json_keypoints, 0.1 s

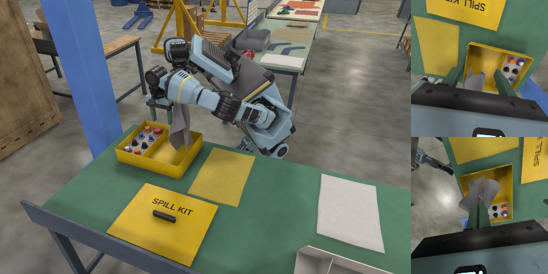R 416 21 395, 0 0 -100, 70 72 0, 2. L 552 149 349, -1 0 -100, 71 -71 -1, 70. Base. Camera 753 1164 996, -30 -75 -59, -92 38 -1
{"right": {"points": [416.2, 21.4, 515.5, 407.8, 13.2, 395.5, 423.5, 29.3, 395.4]}, "left": {"points": [552.9, 148.2, 468.7, 583.9, 116.9, 348.4, 520.7, 180.5, 349.0]}, "base": [0.0, 0.0, 0.000]}

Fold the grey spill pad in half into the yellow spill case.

{"right": {"points": [416.2, 21.4, 515.6, 408.3, 13.7, 395.7, 423.0, 28.8, 395.6]}, "base": [0.0, -0.1, 0.000]}
